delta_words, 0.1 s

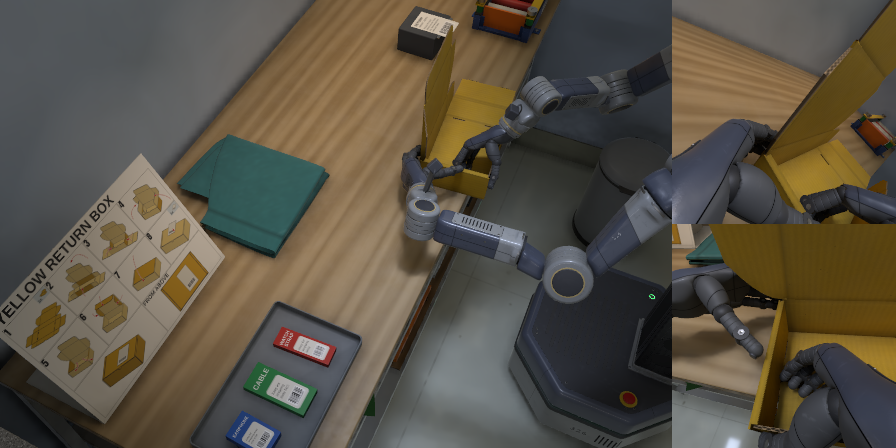R 311 1172 1025, -12 76 -63, -85 25 46, 59, tips 16 9 124, 20 84 125, 4 81 125, -12 77 121, -26 79 109. L 223 1128 1046, 67 34 66, 71 -7 -70, 96, tips 24 7 125, 21 -104 124, 4 -106 126, -12 -107 121, -28 -104 102. Base. Camera 2008, -1 79 61, 100 1 0

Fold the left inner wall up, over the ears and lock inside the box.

R right 1 down 6 near 2 tipright 1 close 15t499505500i501500500m500499500r499500500l499500500 L right 6 up 10 away 11 tipnear 1 ccw 5 tipright 2 close 1t492505498i500509502m500500500r500500500l500500500 B500500500
